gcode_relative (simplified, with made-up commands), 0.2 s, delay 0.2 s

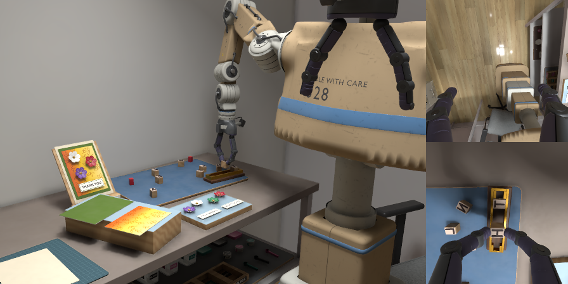R -50 -521 77, 1 0 -100, 8 100 0, 19, tips 0 -17 146, 0 18 147. L 439 212 437, 0 0 -100, 0 -100 0, 126, tips 0 75 146, 0 -74 147. Base. Camera 975 509 511, -66 -71 -25, -73 68 2

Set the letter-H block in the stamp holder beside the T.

T1 G91 G1 X-1.0 Y0.1 Z-0.5 A0.0 B0.0 C0.0 S3.7
T2 G91 G1 X0.4 Y-0.1 Z0.0
